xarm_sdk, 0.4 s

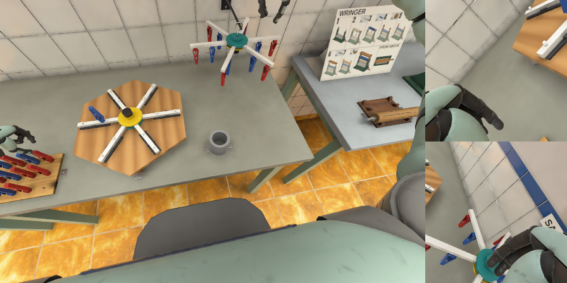R 580 -264 352, 0 0 -100, 82 57 0, 26, tips 13 20 105, 18 59 105, 3 59 105. L 445 487 111, 1 -1 -100, -100 0 -1, 12, tips 13 -22 104, 13 -57 105, 5 -37 62. Base. Camera 106 -12 587, 47 -11 -88, -19 -98 2
right.set_servo_cartesian([580.1, -264.5, 352.3, 179.9, 0.1, 124.6])
right.set_gripper_position(275)
right.move_thumb(12.7, 20.0, 104.7)
right.move_index(17.7, 58.7, 105.0)
right.move_middle(3.1, 58.7, 105.5)
left.set_servo_cartesian([444.6, 486.7, 111.5, -179.5, -0.5, -90.1])
left.set_gripper_position(126)
left.move_thumb(13.0, -22.2, 104.0)
left.move_index(13.3, -57.1, 105.2)
left.move_middle(5.1, -36.5, 62.2)
base.move(0.0, 0.0, 0.0)

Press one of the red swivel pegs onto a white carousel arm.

right.set_servo_cartesian([580.4, -264.5, 352.1, 179.9, 0.1, 124.6])
right.set_gripper_position(273)
right.move_thumb(12.9, 20.4, 104.7)
right.move_index(17.7, 58.8, 105.0)
right.move_middle(3.2, 58.8, 105.5)
left.set_servo_cartesian([440.0, 497.4, 101.2, -179.8, 0.0, -90.0])
left.set_gripper_position(132)
left.move_thumb(13.1, -22.2, 104.1)
left.move_index(13.2, -56.8, 105.1)
left.move_middle(5.1, -36.6, 62.4)
